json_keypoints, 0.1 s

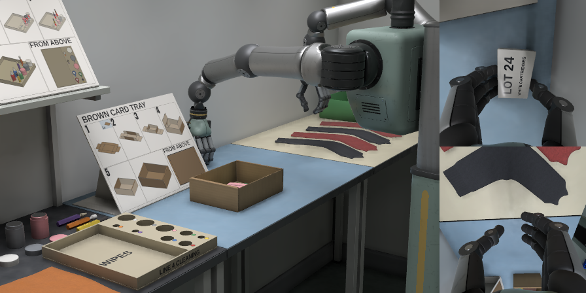R 550 -223 165, 1 0 -100, -98 -22 -1, 30, tips 0 -24 145, 23 23 147, 0 23 146, -23 23 147. L 722 181 20, 5 5 -100, 100 -3 5, 51, tips 0 36 145, 23 -32 146, 0 -32 146, -23 -32 146. Base. Camera -1010 1658 646, 71 -65 -25, -68 -74 -1
{"right": {"points": [549.7, -223.8, 285.0, 574.6, -217.8, 165.2, 525.9, -228.7, 164.9], "thumb": [0.0, -24.5, 145.2], "index": [23.0, 23.0, 146.5], "middle": [0.0, 23.1, 146.5], "ring": [-23.0, 23.1, 146.6]}, "left": {"points": [716.8, 175.0, 139.5, 757.8, 180.1, 21.3, 687.0, 181.9, 18.1], "thumb": [0.0, 36.3, 145.0], "index": [23.0, -32.2, 146.3], "middle": [0.0, -32.2, 146.1], "ring": [-23.0, -31.9, 145.8]}, "base": [0.0, 0.0, 0.000]}

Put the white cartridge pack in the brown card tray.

{"right": {"points": [549.7, -223.8, 285.1, 574.7, -217.8, 165.2, 525.8, -228.8, 164.9], "thumb": [0.0, -24.3, 145.1], "index": [23.0, 23.4, 146.4], "middle": [0.0, 22.4, 146.4], "ring": [-23.0, 22.4, 146.5]}, "left": {"points": [716.8, 173.5, 144.4, 750.4, 178.8, 26.0, 694.6, 180.3, 23.4], "thumb": [0.0, 30.1, 144.3], "index": [23.0, -29.4, 146.2], "middle": [0.0, -29.6, 146.0], "ring": [-23.0, -28.7, 145.4]}}
